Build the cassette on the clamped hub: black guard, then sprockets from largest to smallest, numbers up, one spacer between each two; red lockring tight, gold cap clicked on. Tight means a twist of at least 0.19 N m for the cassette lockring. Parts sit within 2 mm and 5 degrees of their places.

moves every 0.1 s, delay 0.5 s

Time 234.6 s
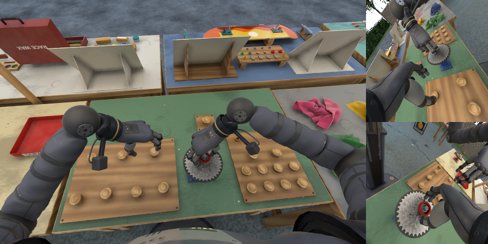C555 R516638306501600500406501466047t514515624i524577625m506577625r490540566l478539559e606598283 L466624308500600500407500464059t515491624i524416625m506416625r490459566l479461560e395616253 E495555

R493500529
R487500538
R488500538m499493500
R483500517i498494500m500495500
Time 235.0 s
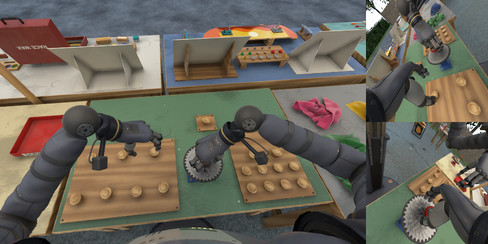C555 R521638302500600500406500465047t515516624i524577625m506577625r490540566l478539559e612596277 L466625308500600500407500464059t515491624i524416625m506416625r490459566l479461560e396616253 E495555

R479500491i499495500m500499500
R491499477i500499500
R507499474m500501500
R510500473
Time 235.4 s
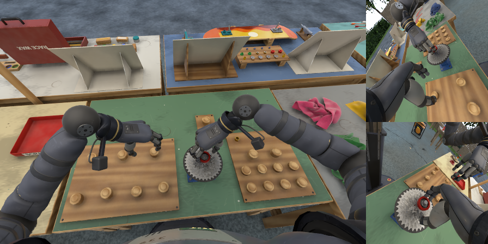C555 R517638316500600499406500465047t515516624i524579625m506577625r490540566l478539559e605598285 L467625308500600500407500464059t515491624i524416625m506416625r490459566l479461560e396616253 E495555

R507500472t505504501
R516500482t506507501
R526500498
R512500515t500501500
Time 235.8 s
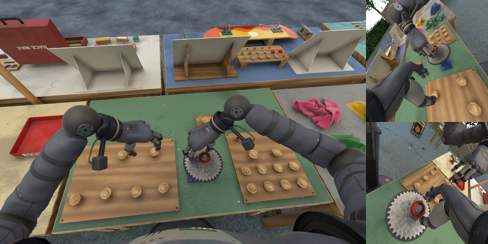C555 R515638308501600500406501465050t510512624i524577625m506577625r490540566l478539559e604599284 L466624308500600500407500464059t515491624i524416625m506416625r490459566l479461560e396616253 E495555

R492500529t499499500
R487500539
R489501538m498494499
R483500517i498494500
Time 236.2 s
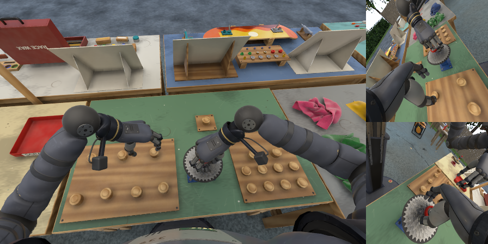C555 R521638302500600500406500465045t516517625i524577625m506577625r490540566l478539559e612596277 L466624308500600500407500464059t515491624i524416625m506416625r490459566l479461560e396616254 E495555

R479500491m500499500
R491499477e502501497
R506499474
R510500473
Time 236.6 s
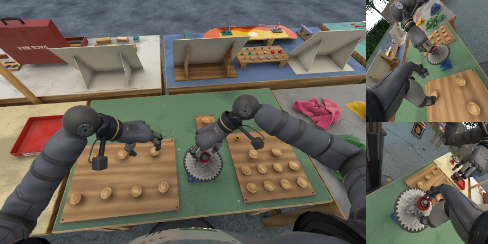C555 R518638315500600499406500465048t515517625i525581625m506578625r490540566l478539559e605598285 L466625308500600500407500464059t515491624i524416625m506416625r490459566l479461560e396616253 E495555

R508500472i500501500
R517499482t505507499
R525500497
R512500515t500501500
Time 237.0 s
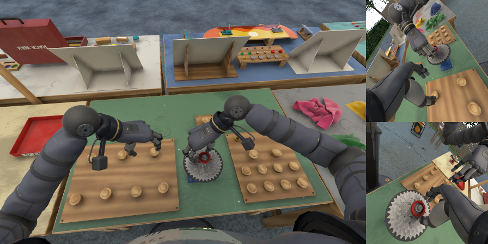C555 R514638309501600500406501465049t511513625i523577625m506577625r490540566l478539559e604599284 L466624308500600500407500464059t515491624i524416625m506416625r490459566l479461560e396616253 E495555

R493500529t499499500
R487500539
R488501538
R483501517i499494499m499496499
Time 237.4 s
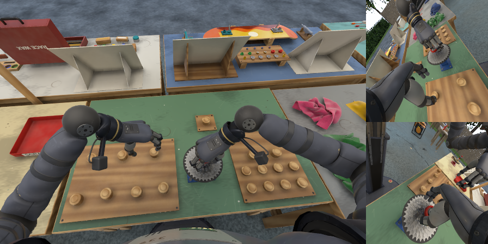C555 R521638302500600500406500465045t516517624i523577625m506577625r490540566l478539559e612595278 L466624308500600500407500464059t515491624i524416625m506416625r490459566l479461560e396616254 E495555

R479500490i500495500m500499500
R491499477i500499500
R507499474m500501500
R510500472
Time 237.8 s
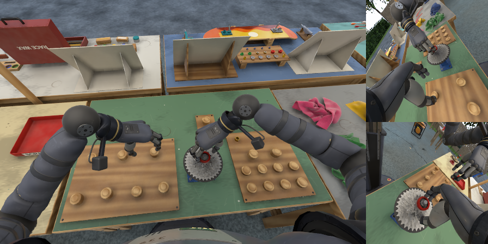C555 R518638315500600499406500465048t515517624i524581626m506578625r490540566l478539559e605597286 L466625308500600500407500464059t515491624i524416625m506416625r490459566l479461560e396616253 E495555

R507500472t505504501
R516499482t506507501
R525499498
R512500516t500501500
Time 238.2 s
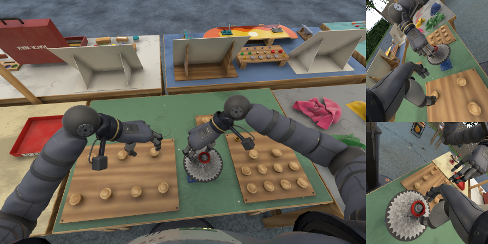C555 R514638309501600500406501465049t510513624i524577625m506577625r490540566l478539559e604599284 L466624308500600500407500464059t515491624i524416625m506416625r490459566l479461560e396616253 E495555

R493501529t499499499
R487501538
R489501538t499499500m499493499
R484500517i499494500
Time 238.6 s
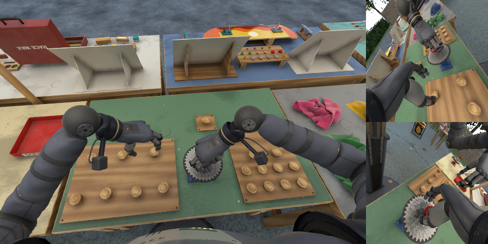C555 R521638302500600500406500465045t516517625i524577625m506578625r490540566l478539559e612595278 L466624308500600500407500464059t515491624i524416625m506416625r490459566l479461560e396616254 E495555

R477500492m500499500
R483499486i500499500
hold
hold
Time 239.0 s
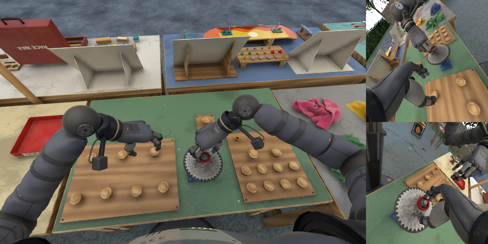C555 R518638315500600499406500465048t515516624i524581625m506578625r490540566l478539559e605597285 L466625308500600500407500464059t515491624i524416625m506416625r490459566l479461560e396616253 E495555

hold
hold
hold
R507500489
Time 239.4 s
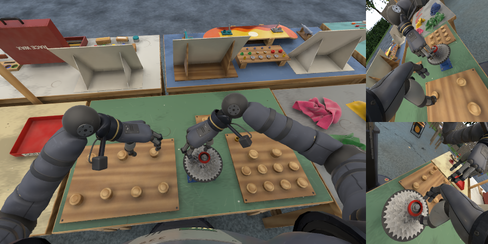C555 R511638313500600500406500465046t515516625i524577625m506577625r490540566l478539559e601600288 L466624308500600500407500464059t515491624i524416625m506416625r490459566l479461560e396616254 E495555

R513500479
R511500473t502501500
R508500471t506504500
R517499481t506507500
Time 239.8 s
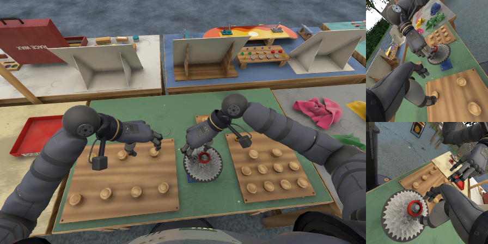C555 R511638313500600500406500465046t515516625i524577625m506577625r490540566l478539559e600600287 L466624308500600500407500464059t515491624i524416625m506416625r490459566l479461560e395616253 E495555

R525499498
R511500516t500501500
R493501529t499499500
R487500538
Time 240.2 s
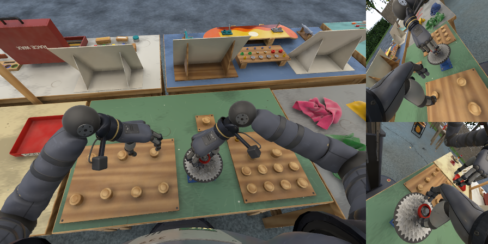C555 R515638303500600500406500465049t514513625i524577625m506577625r490540566l478539559e607598281 L466624308500600500407500464059t515491624i524416625m506416625r490459566l479461560e395616253 E495555

R488501538
R484501517m499496500
R479500491i499496500m500499500
R491499477i500499500
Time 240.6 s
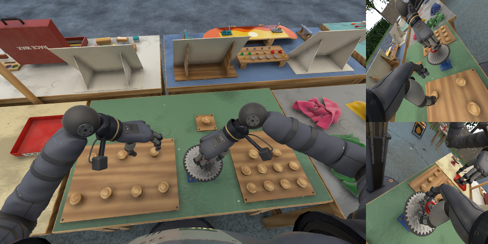C555 R519638310500600499407499465049t516517624i525580626m507582626r490540566l478539559e609596281 L466624308500600500407500464059t515491624i524416625m506416625r490459566l479461560e395616254 E495555

R507499474m500501500
R510499472i500501500
R507500472t505504500
R516500483t505507500
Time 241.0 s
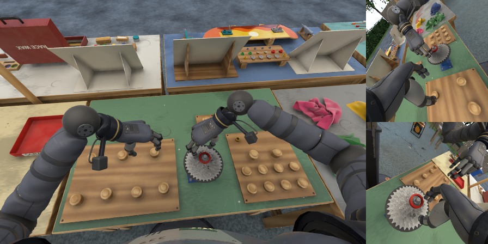C555 R512638313500600499406500465046t515516624i524577625m506577625r490540566l478539559e601599286 L466625308500600500407500464059t515491624i524416625m506416625r490459566l479461560e395616253 E495555

R525500498t502504500
R512500515t500501500
R493500529t499499500
R487500538
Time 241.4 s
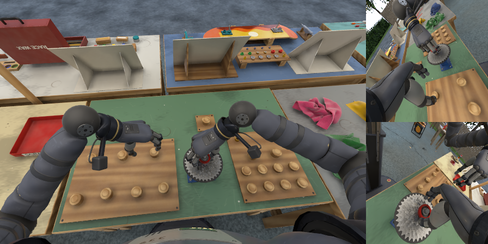C555 R515638303500600500406500465049t514513624i524577625m506577625r490540566l478539559e607598281 L466624308500600500407500464059t515491624i524416625m506416625r490459566l479461560e395616253 E495555

R488500538m499493499
R483500517i499494500
R479500491m500499500
R491499477
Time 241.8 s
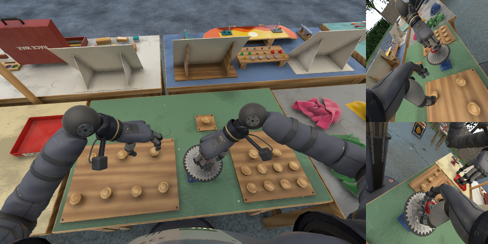C555 R519638308500600499406500465049t516517624i524577625m507583626r490540566l478539559e609596282 L466624308499600500407500464059t515491624i524416625m506416625r490459566l479461560e395616254 E495555

R507499474m500501500
R510500472
R508500472t505504500
R517500482t506507500
